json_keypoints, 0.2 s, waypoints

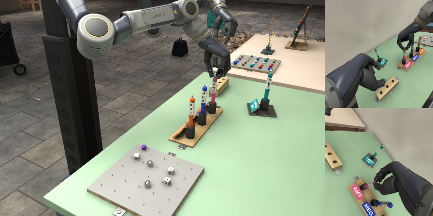R 519 75 147, -1 0 -100, 90 44 0, 6, tips 15 36 124, 23 54 125, 6 59 126, -9 40 60, -21 40 54. L 451 302 205, 1 -41 -91, -93 33 -15, 18, tips 15 -23 124, 15 -71 126, 6 -43 74, -10 -40 66, -21 -39 59. Base. Camera 824 -792 487, -45 76 -47, 86 51 0
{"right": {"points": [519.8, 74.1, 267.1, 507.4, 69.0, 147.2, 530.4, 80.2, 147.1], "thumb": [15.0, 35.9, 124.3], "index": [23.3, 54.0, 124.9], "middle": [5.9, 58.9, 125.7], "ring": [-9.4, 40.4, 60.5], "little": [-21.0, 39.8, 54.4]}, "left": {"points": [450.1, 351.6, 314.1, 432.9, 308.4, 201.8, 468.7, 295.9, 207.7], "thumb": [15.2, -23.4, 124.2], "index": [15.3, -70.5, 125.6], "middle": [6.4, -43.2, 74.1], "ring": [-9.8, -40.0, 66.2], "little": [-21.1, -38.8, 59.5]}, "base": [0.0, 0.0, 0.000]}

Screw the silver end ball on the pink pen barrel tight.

{"right": {"points": [519.3, 75.1, 266.4, 510.5, 79.0, 146.4, 528.8, 70.9, 146.4], "thumb": [15.9, 43.9, 122.2], "index": [22.8, 51.3, 123.8], "middle": [5.7, 52.2, 122.9], "ring": [-10.4, 40.4, 57.5], "little": [-21.0, 40.8, 52.4]}, "left": {"points": [450.3, 351.3, 314.1, 432.9, 308.2, 201.8, 469.1, 295.6, 207.7], "thumb": [15.1, -23.0, 124.1], "index": [14.9, -69.9, 124.8], "middle": [6.3, -43.3, 74.3], "ring": [-9.9, -40.0, 65.9], "little": [-20.8, -38.8, 59.5]}, "base": [0.6, 0.1, 0.000]}
